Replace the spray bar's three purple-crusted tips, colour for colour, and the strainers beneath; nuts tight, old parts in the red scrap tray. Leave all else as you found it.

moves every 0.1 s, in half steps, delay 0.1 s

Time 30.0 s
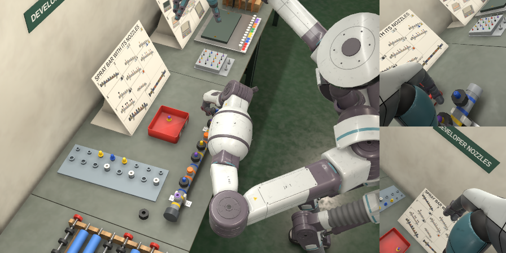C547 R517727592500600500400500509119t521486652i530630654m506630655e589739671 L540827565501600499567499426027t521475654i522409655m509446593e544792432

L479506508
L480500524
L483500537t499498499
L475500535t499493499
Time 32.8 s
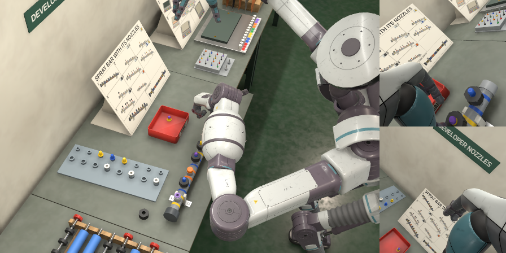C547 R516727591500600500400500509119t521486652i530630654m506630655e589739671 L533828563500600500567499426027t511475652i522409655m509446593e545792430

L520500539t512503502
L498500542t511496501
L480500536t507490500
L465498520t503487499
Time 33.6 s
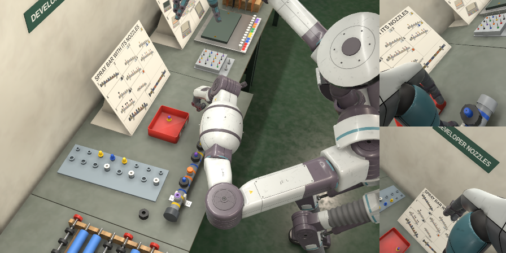C547 R517727592500600500400500509119t521486652i530630654m506630655e589739671 L529827571501600499568499426020t530468652i522409655m509446593e542791436

L508502460t489506501e517500459
L527502468t492511502e514500465
L539502483t497514502
L542502502t502515502
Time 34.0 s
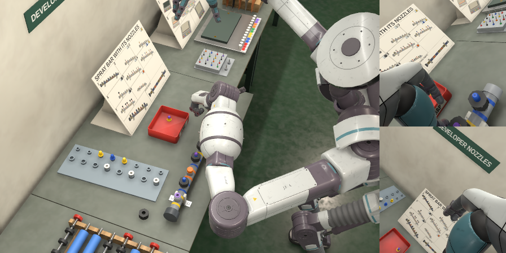C547 R516727591500600500400500509119t521486652i530630654m506630655e589739671 L530827563500600499567499426018t514466652i522409655m509446593e545791429

L538502516t507511501
L532502501t510505501
L522504479t511499501
L511504476t507496500
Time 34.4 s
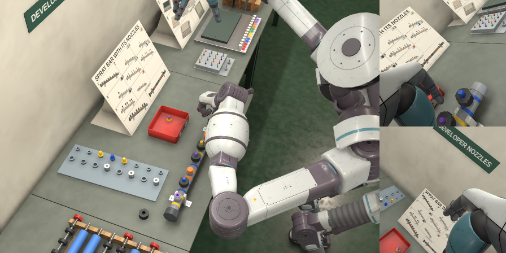C547 R517727592500600500400500509119t521486652i530630654m506630655e589739671 L537827563500600499567499426034t519482653i522409655m509446593e545792429

Lt502495500
Lt499495500
L498500501500500500500
L493498500
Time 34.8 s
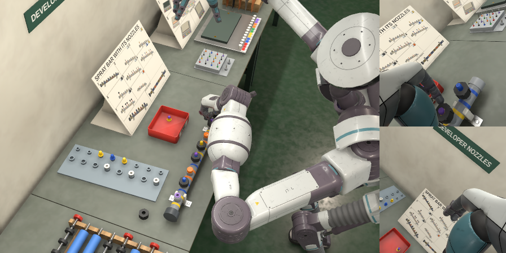C547 R517727591500600500400500509119t521486652i530630654m506630655e589739671 L538828561500600500567499426029t522477654i522409655m509446593e546792427

L461498499
L431498499e500490496
L449500509e496492505
L487498517
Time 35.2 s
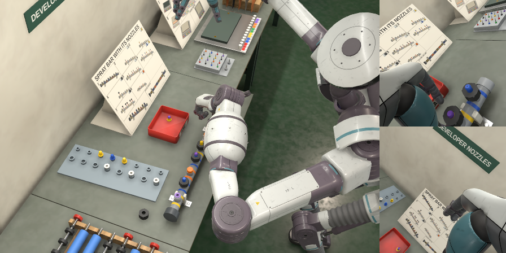C547 R517727591500600500400500509119t521486652i530630654m506630655e589739671 L529827561500600500567499426029t522477654i522409655m509446593e546791427

L523500514
L536500505
L541500512
L538500519t508499500
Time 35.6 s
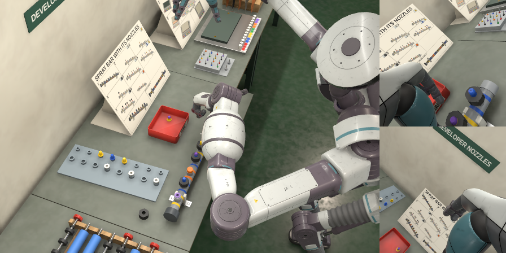C547 R517727591500600500400500509119t521486652i530630654m506630655e589739671 L533827563500600499567499426029t515477653i522409655m509446593e545792429

L530502502t510495500
L519504481t509492500
L508504476t504493499
Lt499499500
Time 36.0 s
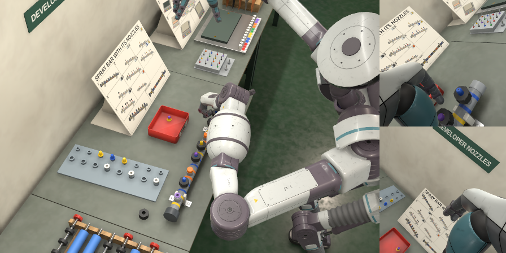C547 R517727592500600500400500509119t521486652i530630654m506630655e589739671 L538828562500600500567500426027t524475653i522409655m509446593e546792428

Lt497501500
hold
hold
Lt499501500
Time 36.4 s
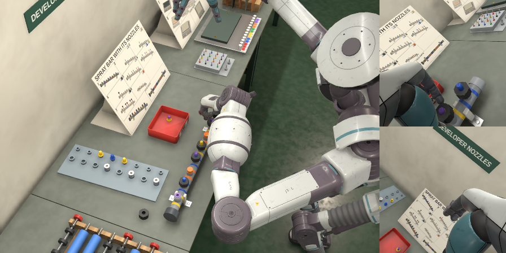C547 R517727592500600500400500509119t521486652i530630654m506630655e589739671 L538828561500600500567500426026t522474653i522409655m509446593e546792427

Lt499499500i500502500
L499498503t500494499i501507499m500500498
Lt500497500i500504500m499500500
Lt500496500i500505500m500500501
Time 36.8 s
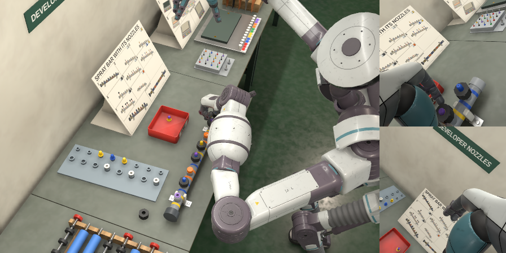C547 R517727592500600500400500509119t521486652i530630654m506630655e589739671 L538828561500600500567500426021t522471653i523414654m508446592e546792428

Lt499502500i500504500m500500501
Lt500502500i501505500
Lt500501500i500501500
Lt500494499i500504499m500500499
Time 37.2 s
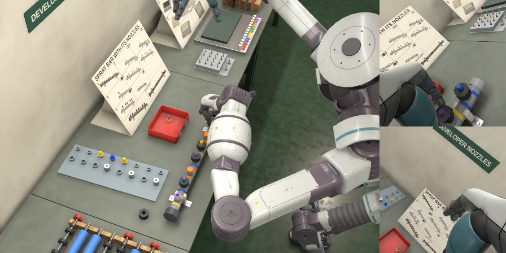C547 R517727592500600500400500509119t521486652i530630654m506630655e589739671 L538828561500600500567500426021t521473653i523417655m508446593e546792428

Lt501489499i501509498m500501496
Lt501489498
L500500500500486500500t501490498i502509498m500500496e495496508
L500500500500460500500t501490498i502510498m500500496
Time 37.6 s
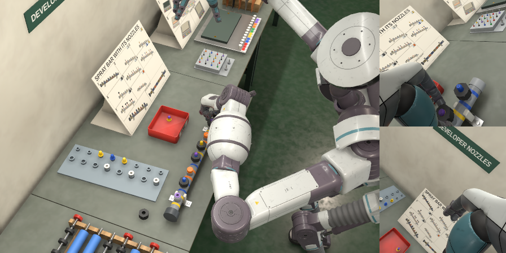C547 R517727591500600500400500509119t521486652i530630654m506630655e589739671 L538828561500600500570500428015t522468653i523419654m509447589e546792428

L501500502500440500500t500490498i501511497m500500496
L501502502500434500500t501488498i501512497m500500496e475500561
L501502502498434501500i501513497m500500496
L501500502498434501500m500500496e472476572
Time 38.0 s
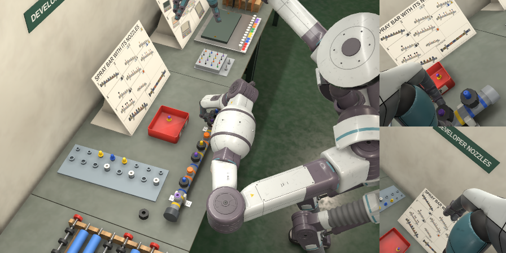C547 R517727592500600500400500509119t521486652i530630654m506630655e589739671 L538828561501600501594499467015t521468653i523420654m509446583e541793439

L502500503498434501500t502487497m500500496e470438573
L502500503498432501500e470408573
L502500503497432499500m500499498e474400575
L500500504497434499500e482402576
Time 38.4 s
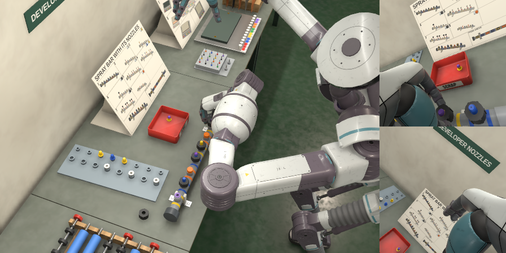C547 R517727591500600500400500509119t521486652i530630654m506630655e589739671 L538828561500600501599499515014t520467653i523419655m509446579e536777453

L499500503497448499500e490418563
L499498503498474501500e497442537
L501496502e501462516
L501494502e503464508
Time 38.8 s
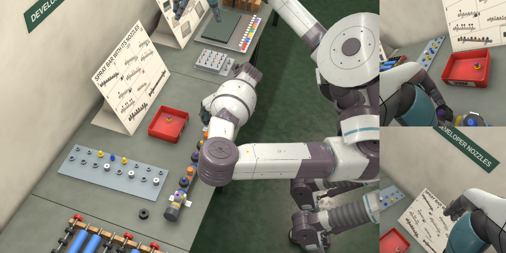C547 R517727592500600500400500509119t521486652i530630654m506630655e589739671 L538827561500600500593500538015t520467653i523419655m509445579e535764461

L499494503499500498500e501474502
L499496503e501484502
Le500496500
hold
